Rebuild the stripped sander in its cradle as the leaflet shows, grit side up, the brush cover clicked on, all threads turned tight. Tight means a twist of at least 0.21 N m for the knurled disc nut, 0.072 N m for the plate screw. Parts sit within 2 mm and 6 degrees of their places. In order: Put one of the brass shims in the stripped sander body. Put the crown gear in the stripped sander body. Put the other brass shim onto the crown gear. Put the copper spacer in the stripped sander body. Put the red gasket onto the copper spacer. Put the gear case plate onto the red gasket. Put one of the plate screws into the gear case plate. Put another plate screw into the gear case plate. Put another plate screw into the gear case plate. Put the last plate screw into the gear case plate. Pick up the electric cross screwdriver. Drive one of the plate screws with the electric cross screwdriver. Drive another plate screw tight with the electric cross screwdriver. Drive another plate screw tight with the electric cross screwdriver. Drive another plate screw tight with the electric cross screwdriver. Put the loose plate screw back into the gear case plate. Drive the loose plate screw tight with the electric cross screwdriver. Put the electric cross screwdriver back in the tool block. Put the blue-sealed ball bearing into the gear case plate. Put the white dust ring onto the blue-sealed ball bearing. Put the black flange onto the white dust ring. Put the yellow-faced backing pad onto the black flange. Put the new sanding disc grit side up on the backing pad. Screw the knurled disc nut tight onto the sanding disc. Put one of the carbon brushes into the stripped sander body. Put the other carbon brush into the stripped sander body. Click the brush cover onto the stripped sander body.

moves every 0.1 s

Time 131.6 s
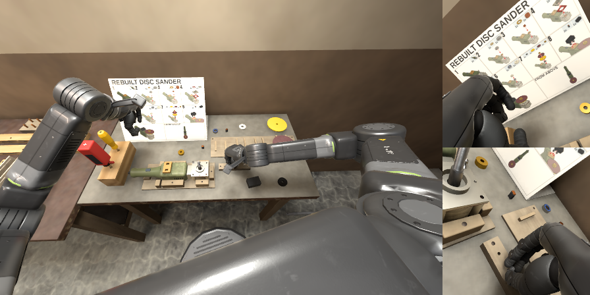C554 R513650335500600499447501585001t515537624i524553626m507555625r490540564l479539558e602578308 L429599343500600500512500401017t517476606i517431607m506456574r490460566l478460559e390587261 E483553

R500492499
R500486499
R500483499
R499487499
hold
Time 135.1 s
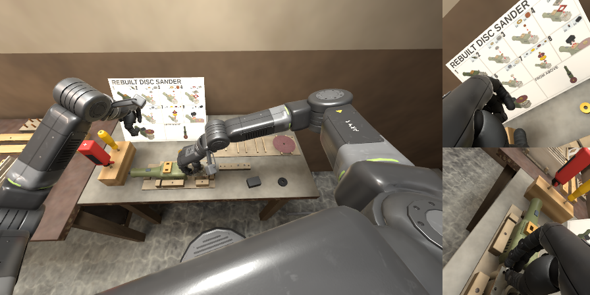C554 R473635318501600500400501497001t515537624i524553626m507555625r490540564l479539558e572567327 L429600343500600500512500401017t517476606i517431607m506456574r490460566l478460559e390587261 E483553

hold
hold
R500499499
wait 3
R500499499
R500501499
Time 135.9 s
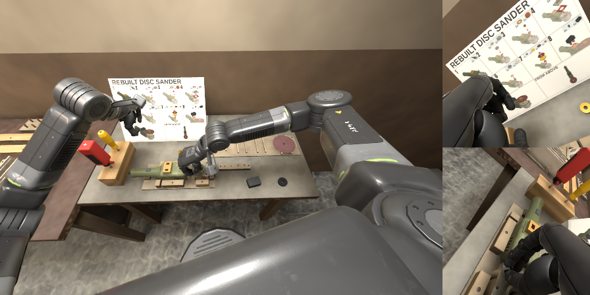C554 R473636318501600500400501497001t515537624i524553626m507555625r490540564l479539558e572568327 L429600343500600500512500401017t517476606i517431607m506456574r490460566l478460559e390587261 E483553

R500502499
R500502499
hold
hold
R501499499
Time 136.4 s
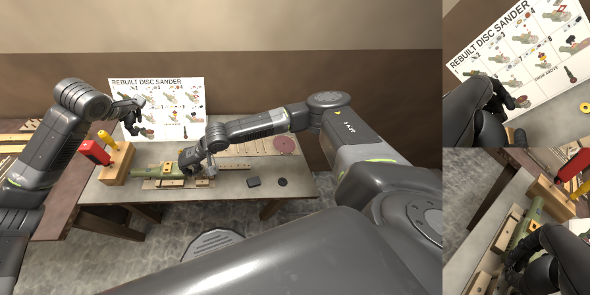C554 R473637318501600500400501497001t515537624i524553626m507555625r490540564l479539558e572569326 L429600343500600500512500401017t517476606i517431607m506456574r490460566l478460559e390587261 E483553

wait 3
R501499499
hold
hold
R501501499e499497501
R501503499
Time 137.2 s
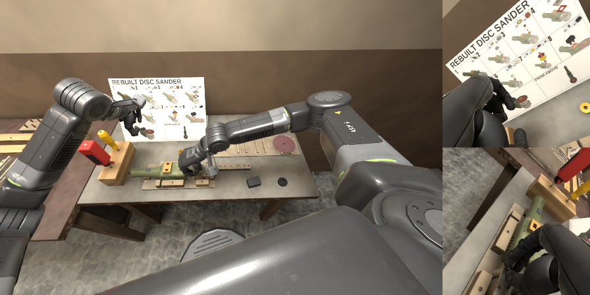C554 R473638318501600500400501497001t515537624i524553626m507555625r490540564l479539558e572568327 L429600343500600500512500401017t517476606i517431607m506456574r490460566l478460559e390587261 E483553

R500503500
hold
hold
hold
Rt500501500
Ri500499500
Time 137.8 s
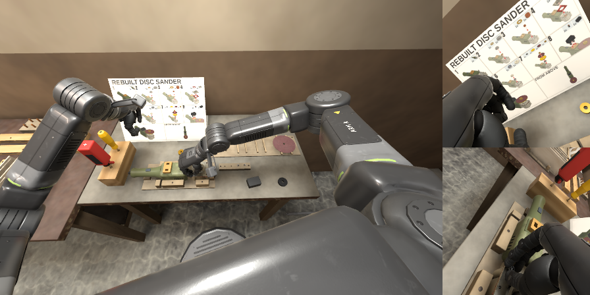C554 R473638318501600500400501497002t515537624i524553626m507555625r490540564l479539558e571568327 L429600343500600500512500401017t517476606i517431607m506456574r490460566l478460559e390587261 E483553

Rt500499500i500501500m500501500
Rt500499500i500502500m500502500
R501499499t500498500i500503500m500503500
Rt500497500i500503500m500503500
Rt500496500i500506500m500504500r500500501
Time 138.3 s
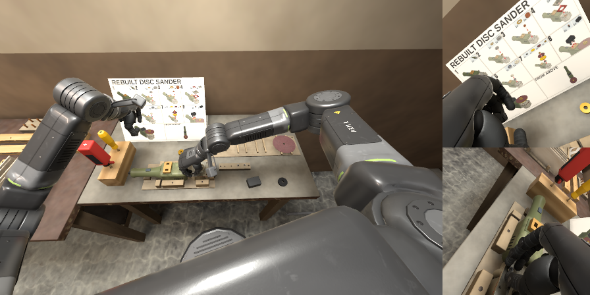C554 R473638318501600500400501497007t515535624i524556626m507558625r490540564l479539558e571568327 L429600343500600500512500401017t517476606i517431607m506456574r490460566l478460559e390587261 E483553

Rt500498500l500500501
Ri499503500r500500502
Rl500500501
hold
hold
R504488497500502500500t500498500i500502500m500502501
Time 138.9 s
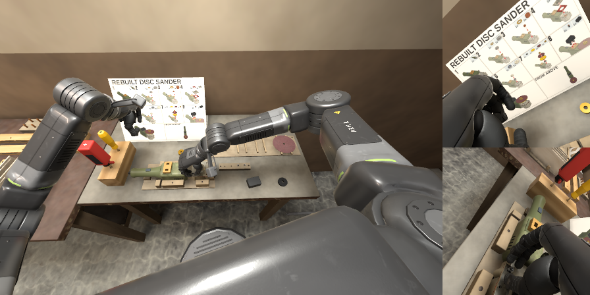C554 R473638318501600500400501497013t515533624i523561626m507561625r491540566l479539559e571568327 L429600343500600500512500401017t517476606i517431607m506456574r490460566l478460559e390587261 E483553

R508478495500505500500
R516472492500511501500m500502500
R524474488500516500500
R534475487500524500500
R540476487500530500500
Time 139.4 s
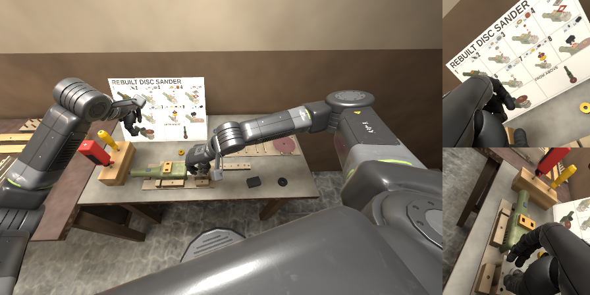C554 R484626314501600500403501523017t515531624i524563626m507563625r491540566l479539559e582566324 L429600343500600500512500401017t517476606i517431607m506456574r490460566l478460559e390587261 E483553

R542480493500534500500
R541486499500535500500
R539492505500535500500e525501486
R538497509500535499500e521501488
R537501513500535499500
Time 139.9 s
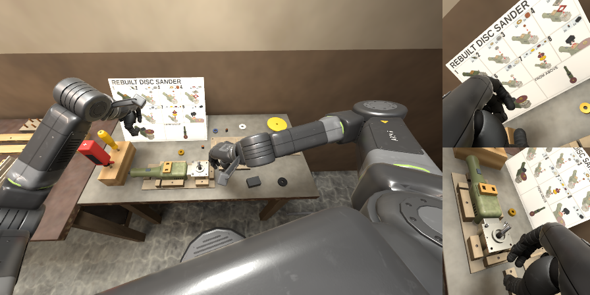C554 R502621315500600500430500572017t515531624i524563626m507563625r491540566l479539559e596568316 L429600343500600500512500401017t517476606i517431607m506456574r490460566l478460559e390587261 E483553

R535506516499535499500
R533512521499535500500
R531518526500535499500
R528527534500534499500
R523533536500530499500
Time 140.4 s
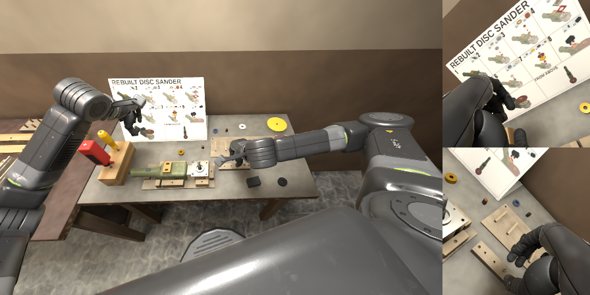C554 R516628326500600499475501597017t515531624i524563626m507563625r491540566l479539559e601572311 L429599343500600500512500401017t517476606i517431607m506456574r490460566l478460559e390587262 E483553

R516536530500522499500e495512499
R510532518500514499500
R504520508
R501508501501502500500
hold
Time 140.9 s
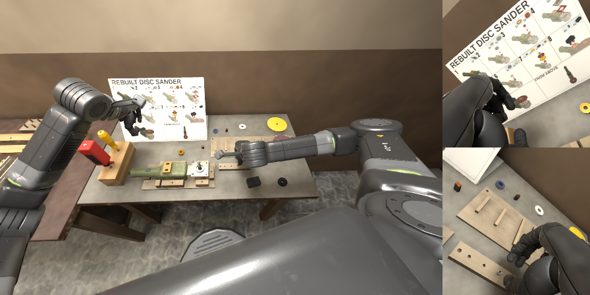C554 R521641334500600499497501600017t515531624i524563626m507563625r491540566l479539559e600577311 L429600343500600500512500401017t517476606i517431607m506456574r490460566l478460559e390587261 E483553

R500499498
R500499499500500500500
R500505500
R500516501
R500523500
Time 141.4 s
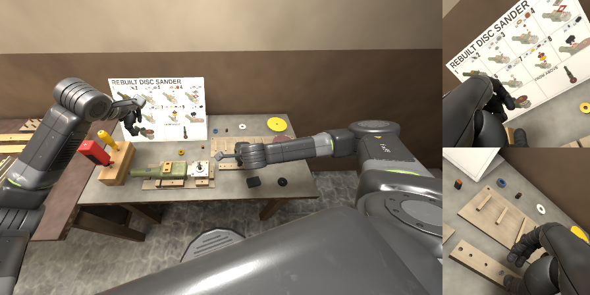C554 R521644335500600499497501600017t515531624i524563626m507563625r491540566l479539559e599578310 L429600343500600500512500401017t517476606i517431607m506456574r490460566l478460559e390587261 E483553

R500522500
R500515499
R499509499
R500504499
hold
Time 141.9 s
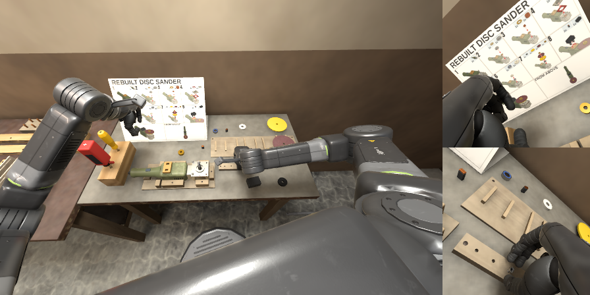C554 R521650335500600499497501600017t515531624i524563626m507563625r491540566l479539559e598581309 L429600343500600500512500401017t517476606i517431607m506456574r490460566l478460559e390587261 E483553

R500500499
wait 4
Rt500506500i500494500m500495500
hold
Rt500505500i500498499m500495500
Rt500505500m500495500
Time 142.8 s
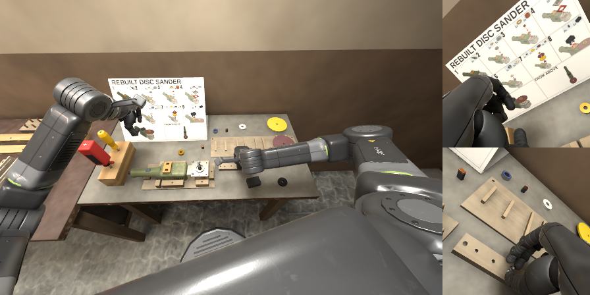C554 R521651335500600499497501600008t515536624i524561626m507558625r491540566l479539559e598581309 L429600343500600500512500401017t517476606i517431607m506456574r490460566l478460559e390587261 E483553

Rt500505500m500495500
Rt500505500m500495500
Rt500501499m500499499
Rt500501499r500500499
Rt500503499i500498500m499499500l500500499
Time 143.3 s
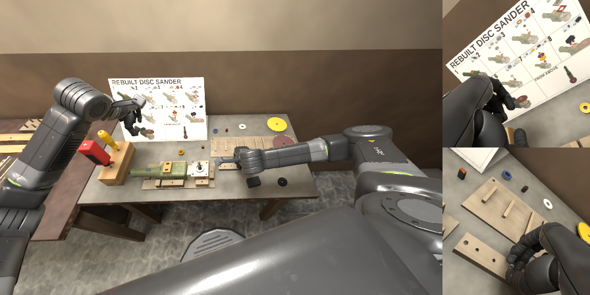C554 R520651335500600499497501600002t515539624i524560625m507554625r491540566l479539559e598581309 L429600343500600500512500401017t517476606i517431607m506456574r490460566l478460559e390587262 E483553

Rr500500498
Rm500499500
hold
hold
Rl501500499
hold
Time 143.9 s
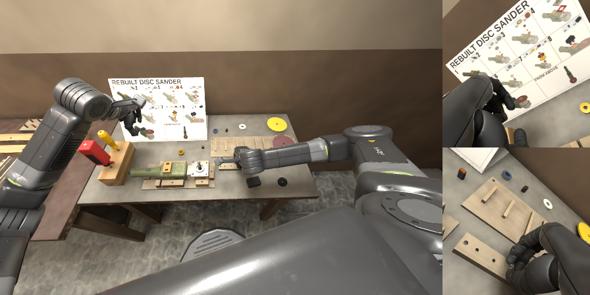C554 R520651335500600499497501600001t515540625i524559625m506553625r491540564l479539558e598581309 L429600343500600500512500401017t517476606i517431607m506456574r490460566l478460559e390587261 E483553

R500499500
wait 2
R500496500
R500492500
R500486499
R499484499
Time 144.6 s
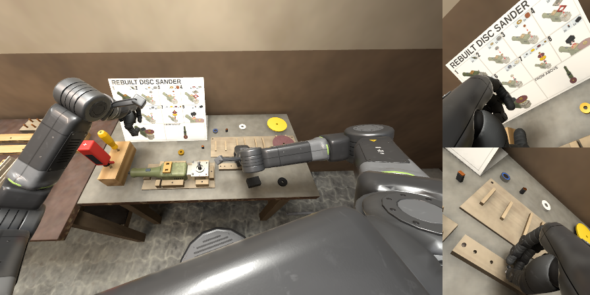C554 R521648335500600499497501600000t515541624i524558625m506553625r491540564l479539557e599580310 L429600343500600500512500401017t517476606i517431607m506456574r490460566l478460559e390587261 E483553

R499488499e500493503
hold
R500498499
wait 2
Rt500499500i500501500m500501500
Rt500494500i500502500m500505500r499500501l500500501
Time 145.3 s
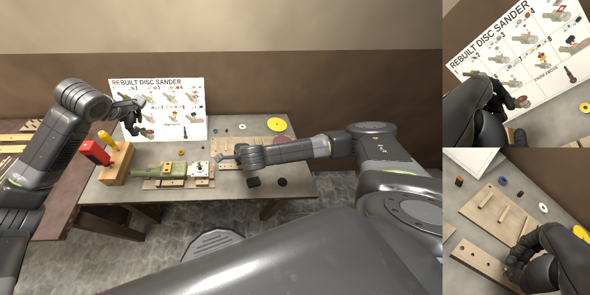C554 R520646335500600499497501600000t515541624i524558625m506553625r491540564l479539557e599579310 L429600343500600500512500401017t517476606i517431607m506456574r490460566l478460559e390587261 E483553

Rt500490500i500504500m500509500r499500502l500500502
Rt500491500m500509500r500500502
hold
hold
hold
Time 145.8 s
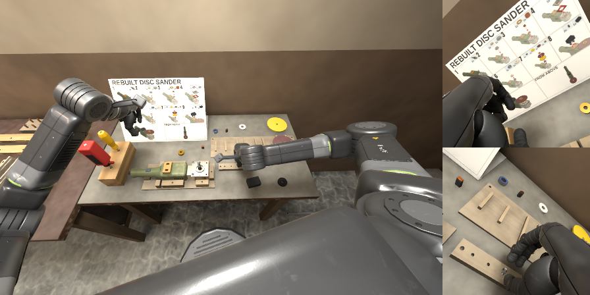C554 R520646335500600499497501600016t515531624i524562625m507563625r490540566l479539559e599579310 L429600343500600500512500401017t517476606i517431607m506456574r490460566l478460559e390587261 E483553

hold
R500485499
R501474498
R501479499
R501497498
hold
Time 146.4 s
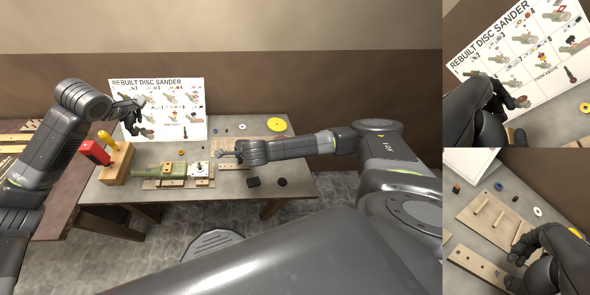C554 R521640335500600499497501600016t515531624i524562625m507563625r490540566l479539559e600577311 L429600343500600500512500401017t517476606i517431607m506456574r490460566l478460559e390587261 E483553

hold
R500500499
hold
hold
R500510499
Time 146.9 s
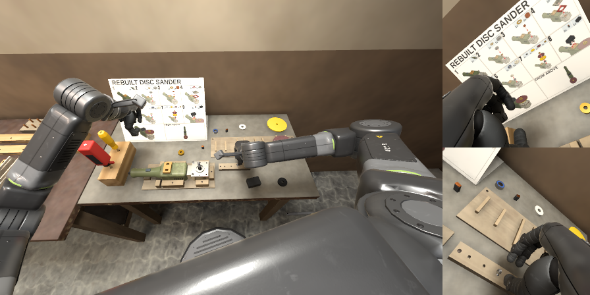C554 R521641335500600499497501600016t515531624i524562625m507563625r490540566l479539559e599577310 L429600343500600500512500401017t517476606i517431607m506456574r490460566l478460559e390587261 E483553

R500521499
R501525499
R500519499
R500512499e498503500
R499507499
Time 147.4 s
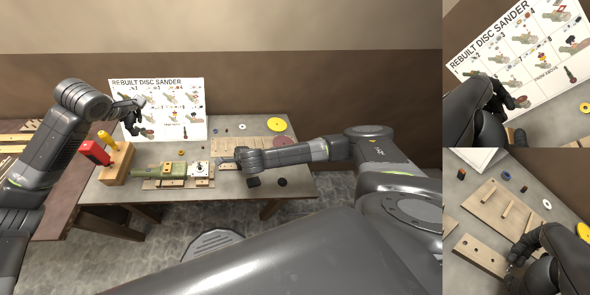C554 R521650335500600499497501600016t515531624i524562625m507563625r490540566l479539559e598581309 L429600343500600500512500401017t517476606i517431607m506456574r490460566l478460559e390587261 E483553

hold
R500500499
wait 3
Rt500502500i500498500m500498500
Rt500504500i500496500m500496500
hold
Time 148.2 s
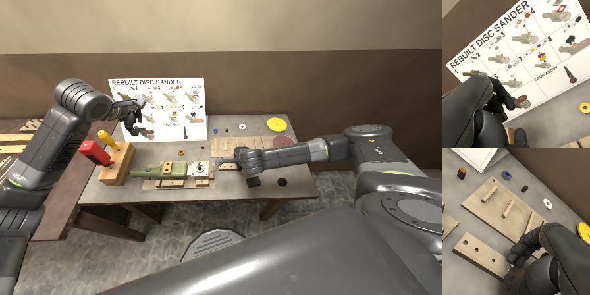C554 R521651335500600499497501600014t515532624i524561625m506562625r490540566l479539559e598581310 L429600343500600500512500401017t517476606i517431607m506456574r490460566l478460559e390587261 E483553

Rt500504500i500496500m500496500
Rt500503500i500496500m500496500
Rt500503500i500496500m500496500
Rt500504500i500495500m500496500
Rt500499500i500501500m500496500
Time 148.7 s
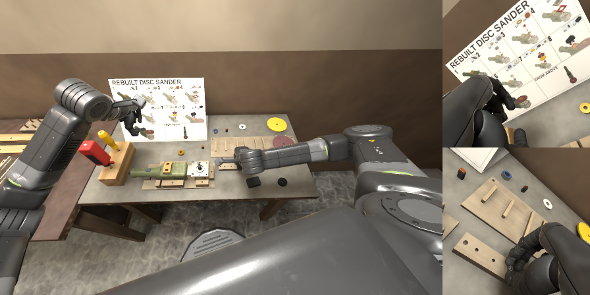C554 R521651335500600499497501600004t515536624i524556626m507556625r490540566l479539559e598581310 L429600343500600500512500401017t517476606i517431607m506456574r490460566l478460559e390587261 E483553

Rm500496501
Rt500503499i499497499m500501500
Rr500500499l500500499
hold
Rr500500498
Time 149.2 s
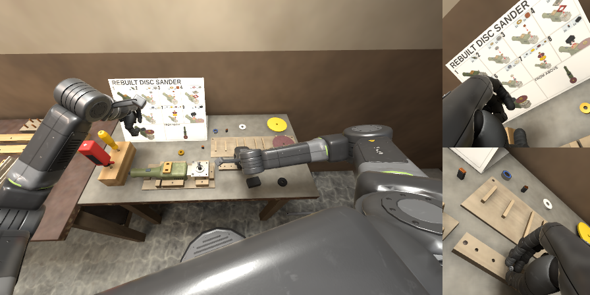C554 R521651335500600499497501600003t514537624i524555626m507555625r490540565l479539559e598581310 L429600343500600500512500401017t517476606i517431607m506456574r490460566l478460559e390587261 E483553

Rt501502500l500500499
hold
hold
R500496499
R500492499
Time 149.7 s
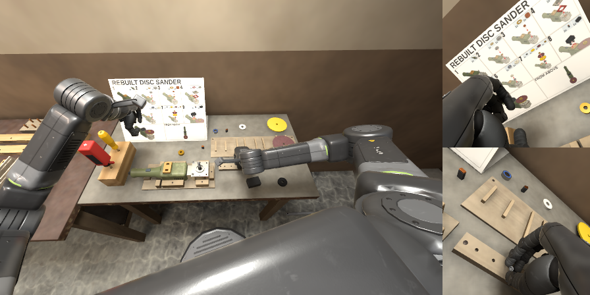C554 R521651335500600499497501600003t514537625i524555626m507555625r490540564l478539558e598581310 L429600343500600500512500401017t517476606i517431607m506456574r490460566l478460559e390587261 E483553

R500486499
R500484499
R500487500
hold
hold
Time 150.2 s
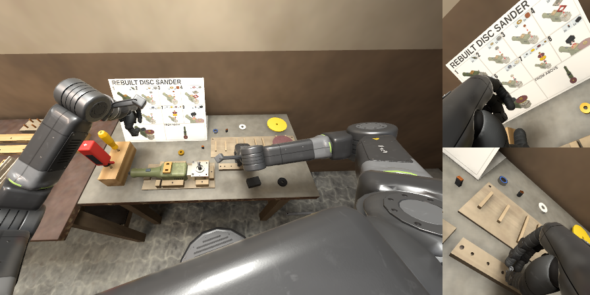C554 R521646335500600499497501600003t514537625i524555626m507555625r490540564l478539558e599579310 L429600343500600500512500401017t517476606i517431607m506456574r490460566l478460559e390587261 E483553

hold
R494489496500503500500
R486480492500506500500
R471477486500512500500e464511518
R460483480500517500500e446520521
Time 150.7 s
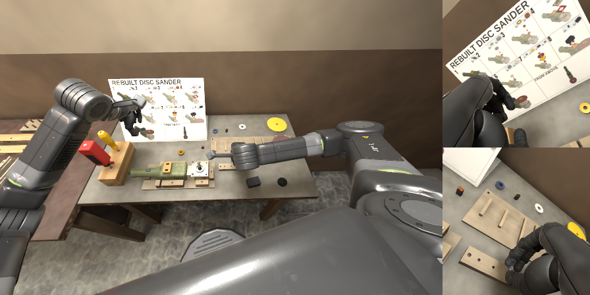C554 R514640332500600499507501600003t514537625i524555626m507555625r490540564l478539558e593581313 L429600343500600500512500401017t517476606i517431607m506456574r490460566l478460559e389587261 E483553

R452487477500520500500e431526519
R452488476500521500500e427524514
R452488476500520500500e422499521
R454487477500520500500e419469528
R463492482501517499500e431461523
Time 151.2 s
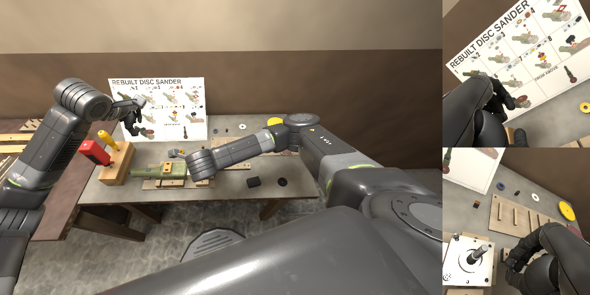C554 R492634321499600499539501592003t514537625i524555626m507555625r490540564l478539558e560584323 L429600343500600500512500401017t517476606i517431607m506456574r490460566l478460559e390587261 E483553

R473498486500513499500e449473511
R485502492500507499500e474490503
R494501496e489497501
Re498500500
R502499499499500501500
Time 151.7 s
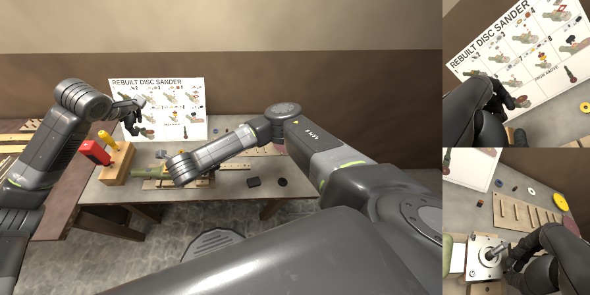C554 R486635318500600500547500588003t514537625i524555626m507555625r490540564l478539558e546577326 L429600343500600500512500401017t517476606i517431607m506456574r490460566l478460559e390587261 E483553

hold
hold
R501503499e499497501
R501506499e498496501
Re498496501
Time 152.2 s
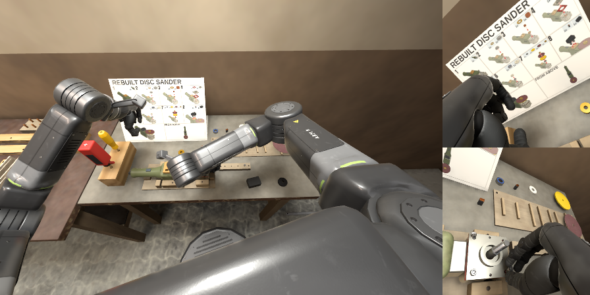C554 R487636318499600499547501588003t514537625i524555626m507555625r490540564l478539558e546577326 L429600343500600500512500401017t517476606i517431607m506456574r490460566l478460559e390587261 E483553

R501501500
hold
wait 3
R502499499
hold
hold
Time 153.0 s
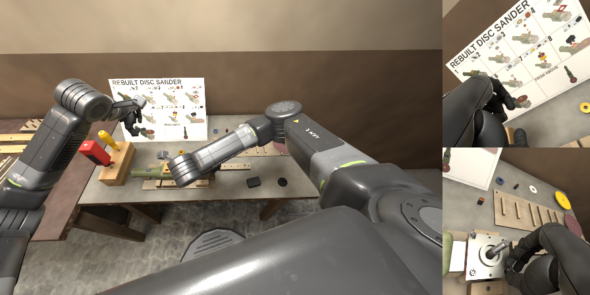C554 R487637318499600499547501588003t514537625i524555626m507555625r490540564l479539558e546576326 L429600343500600500512500401017t517476606i517431607m506456574r490460566l478460559e390587261 E483553

hold
hold
Re497493502
R500501499
R500502500e495490503
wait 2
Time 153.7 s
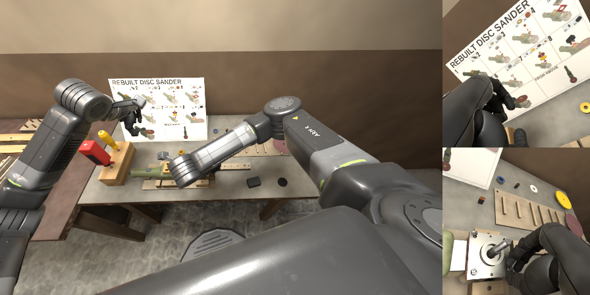C554 R487637318499600499547501588003t514537625i524555626m507555625r490540564l479539558e545573327 L429600343500600500512500401017t517476606i517431607m506456574r490460566l478460559e390587261 E483553

hold
R501502499e498498500
R501504499e497496501
hold
hold
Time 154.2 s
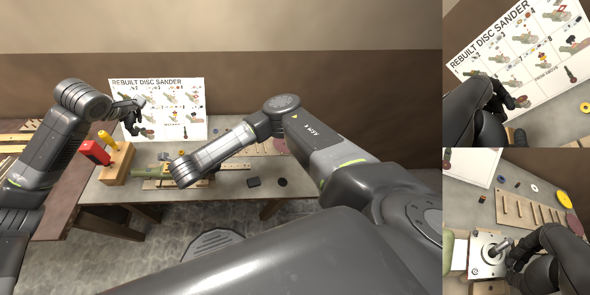C554 R487639318499600499547501588003t514537625i524555626m507555625r490540564l479539558e544572327 L429600343500600500512500401017t517476606i517431607m506456574r490460566l478460559e390587261 E483553

hold
Ri500499500
Rt500501500
Rt500499500i500501500
Rt500498500m500502500
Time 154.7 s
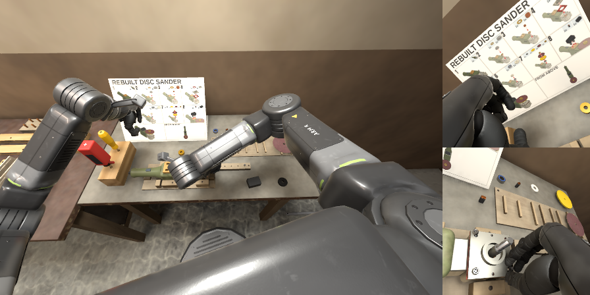C554 R487638318499600499547501588003t514536625i524555626m507555625r490540564l479539558e544572327 L429600343500600500512500401017t517476606i517431607m506456574r490460566l478460559e390587261 E483553

Rt500498500i500502500m500503500
Rt500497500i500503500m500503500
Rt500497500i500505500m500504500r500500501
Rt501498500l500500501
Rr500500502
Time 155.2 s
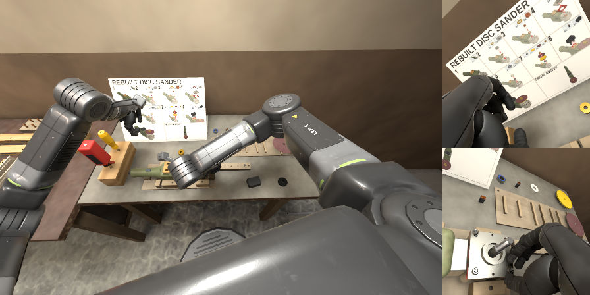C554 R487638318499600499547501588013t515533625i524561626m507560625r490540565l478539559e544572327 L429600343500600500512500401017t517476606i517431607m506456574r490460566l478460559e390587261 E483553

Rl500500501
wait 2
R510491503501495500500t500498500i500502500m500502501l501500501
R522484508501489500500
R539487515501480500500m500502500
R551496519501473500500e570470503
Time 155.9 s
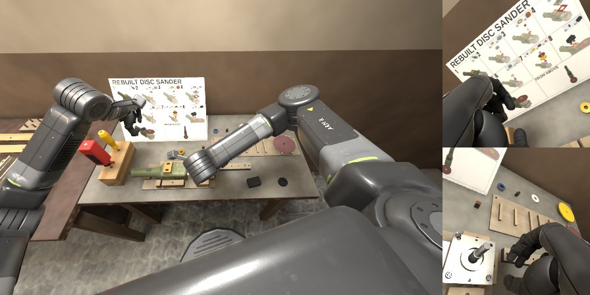C554 R496635322500600500531500595017t515531625i524563626m507562625r490540566l479539560e554567329 L429600343500600500512500401017t517476606i517431607m506456574r490460566l478460559e390587261 E483553

R559502521501469500500e583469494
R560502522501469500500e590467484
R560502521500469500500e594474469
R556502520500470500500e592484456
R544508515501476500500e573499456
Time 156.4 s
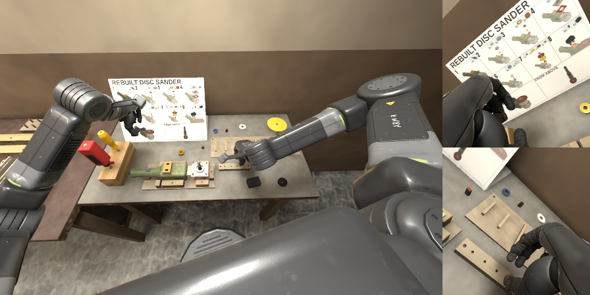C554 R523636332500600501481499598017t515531625i524563626m507563625r490540566l479539560e595554319 L429600343500600500512500401017t517476606i517431607m506456574r490460566l478460559e390587261 E483553

R529515510502484500500e546509467
R514514505501492500500e520510483
hold
hold
hold
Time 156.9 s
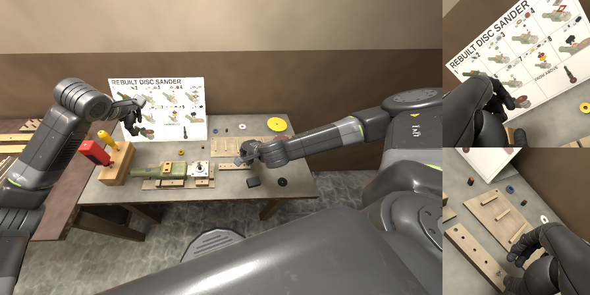C554 R528641335499600502471498596017t515531625i524563626m507563625r490540566l479539560e607556311 L429600343500600500512500401017t517476606i517431607m506456574r490460566l478460559e390587261 E483553

hold
hold
R500499498
hold
R499499498
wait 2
R499511500
R499522500
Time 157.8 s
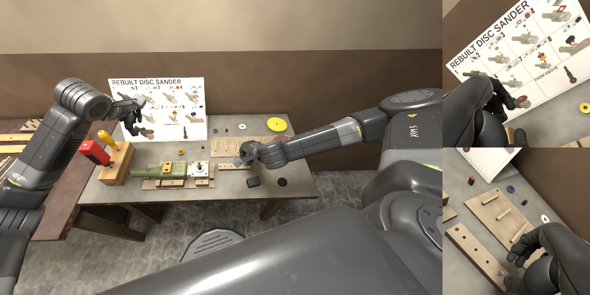C554 R528643335499600502471498596017t515531625i524563626m507563625r490540566l479539560e606557311 L429600343500600500512500401017t517476606i517431607m506456574r490460566l478460559e390587262 E483553

R499525500
R500518500
R500511500
R500506499
R500503499
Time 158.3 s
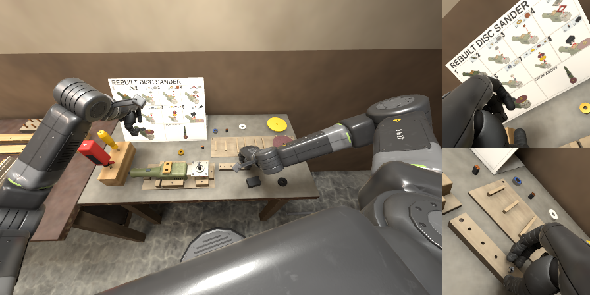C554 R528650335499600502471498596017t515531625i524563626m507563625r490540566l479539560e604562312 L429600343500600500512500401017t517476606i517431607m506456574r490460566l478460559e390587261 E483553

hold
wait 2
Rt500507500i500494500m500495500
hold
Rt500507499i499493499m500495500
Rt501507499i499493499m500495500
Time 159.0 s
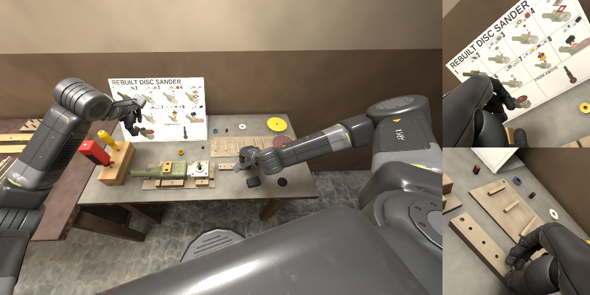C554 R528651335499600501471498596007t514535625i524557626m507558625r490540566l479539560e604562312 L429600343500600500512500401017t517476606i517431607m506456574r490460566l478460559e390587262 E483553

Rt501507499i500494500m500495500
Ri500495500m500495500
Rt501503499i500499499m500499499
Rr500500499l500500499
Rl500500498
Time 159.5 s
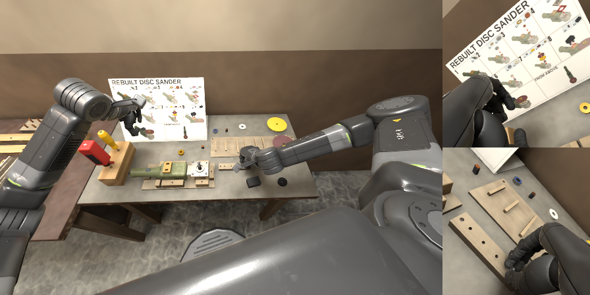C554 R528651335499600501471498596002t515537625i524553625m507555625r490540566l479539560e604562312 L429600343500600500512500401017t517476606i517431607m506456574r490460566l478460559e390587262 E483553

Ri500501500r500501498
hold
hold
R499499500
hold
